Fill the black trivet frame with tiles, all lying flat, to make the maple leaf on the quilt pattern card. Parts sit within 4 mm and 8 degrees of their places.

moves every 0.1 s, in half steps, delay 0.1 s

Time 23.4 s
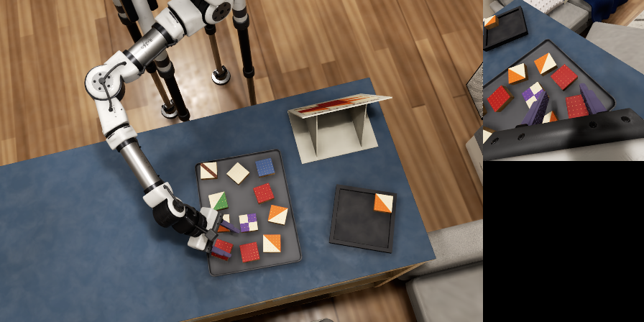C570 R468843312562575478467500406060e394772403

R467514491
hold
hold
hold
R506520497
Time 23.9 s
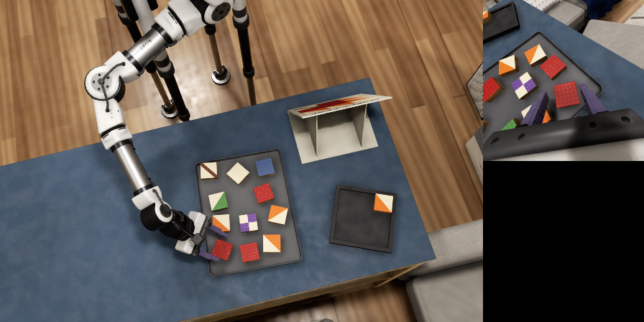C570 R461846311562575477466500406060e392776404

R509536493502498500500
R508536495
R504520496
hold
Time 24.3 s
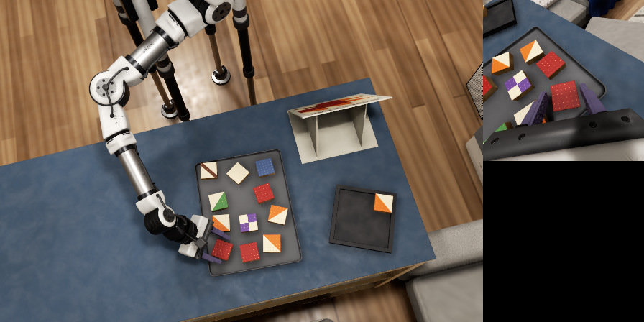C570 R463851310562575478467501406060e394779403

R500502500
hold
R498500500500500500477
hold
hold
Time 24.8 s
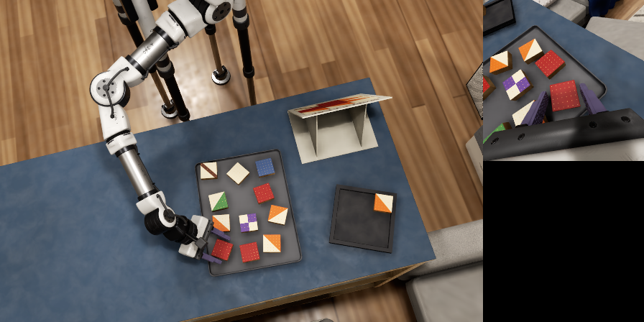C570 R463852310562575478467500406060e394780403

hold
hold
hold
hold
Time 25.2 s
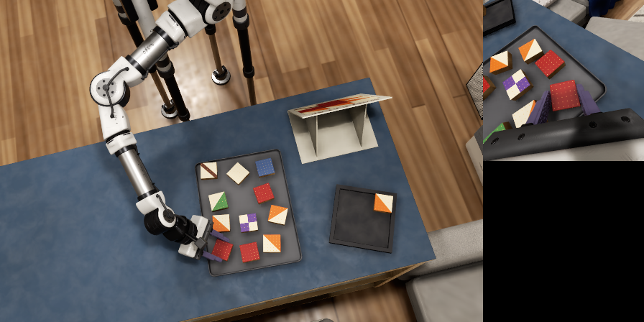C570 R462852310562575478467500406048e394780403

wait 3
R500472500
R506446501
R535440510
R571458525500496500500
R598472532500494500500
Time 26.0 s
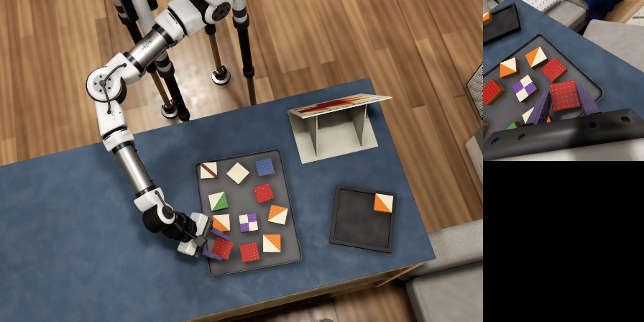C570 R465844310562575478466500406048e393774403

R606480535500494500500
R613484536500494500500
R613488538
R615492538500494500500
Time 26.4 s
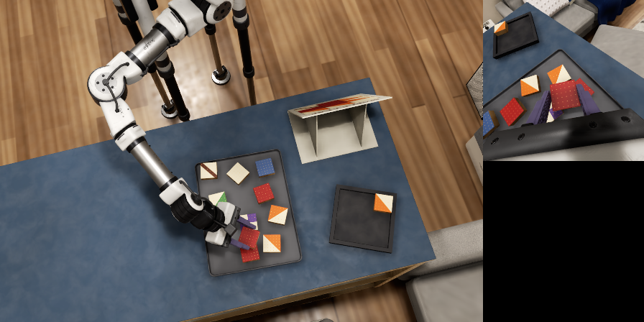C570 R485839317563575480470500405048e398768398

R613494538500494500500
R613496536500494500500e558464460
R613498536500494500500e566462459
R613500536
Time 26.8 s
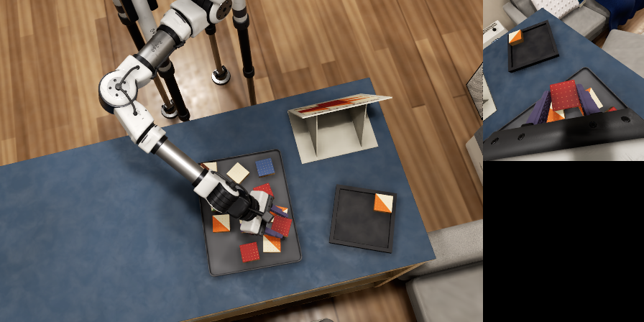C570 R511838325564575483474500403048e411759388

R613502536500496500500
R613504538500494500500
R613506538500494500500
R611510538500494500500
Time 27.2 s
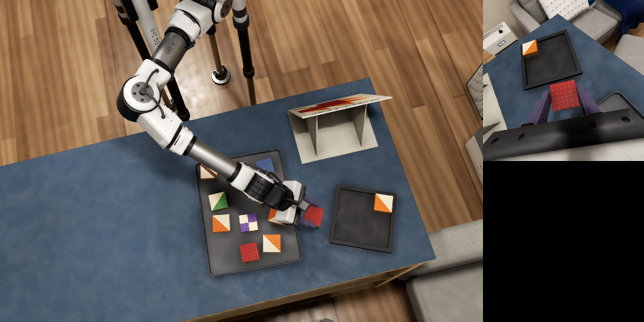C570 R531838332564575485477500403048e423755382

R613512536
R611516536500496500500
R606518535500494500500
R586522529
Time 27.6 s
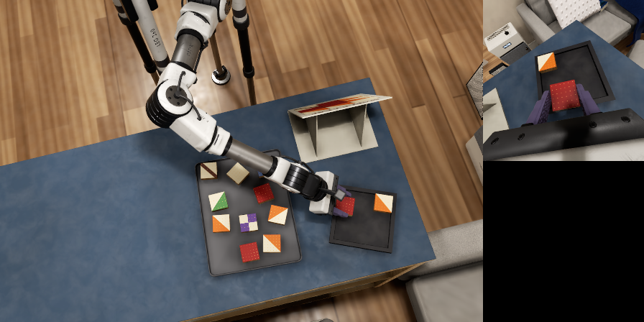C570 R556841340565575488481501402048e448751376

R563520521
R531514511
R513504505500498500500
hold
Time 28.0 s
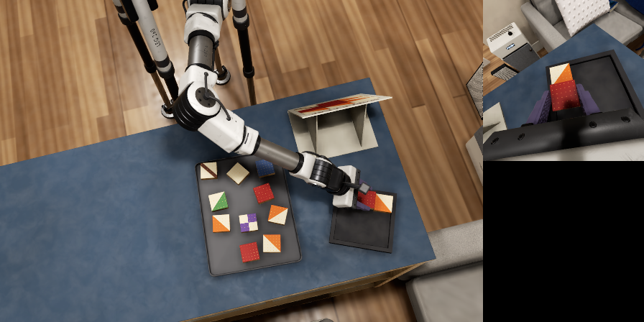C570 R567844344565575489483500402048e457751375

R498500500500500500500
hold
hold
R500500500
